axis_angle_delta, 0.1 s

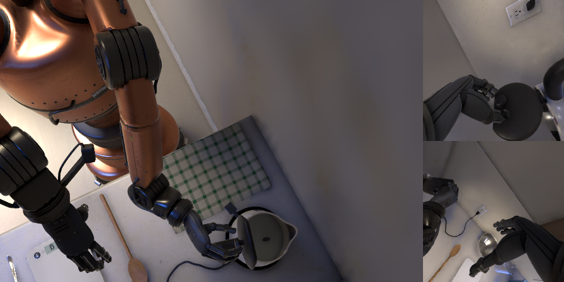R 584 -22 456, 0 0 -100, 100 0 0, 81, tips 13 -10 103, 18 89 104, 3 90 105, -11 90 102. L 708 196 295, 47 82 -33, -85 32 -42, 39, tips 13 -13 105, 18 -66 106, 4 -64 105, -10 -64 102. Camera 688 159 1102, -24 12 -96, 44 90 0

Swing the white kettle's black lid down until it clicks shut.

right position: 0.0 0.0 0.0
left position: 0.5 1.0 -0.5; rotation: -0.17 0.04 -0.98 0.1; gripper: 3.1; thumb: 0.0 -0.4 0.0; index: 0.0 0.6 0.0; middle: 0.0 0.5 0.0; ring: 0.0 0.5 0.0
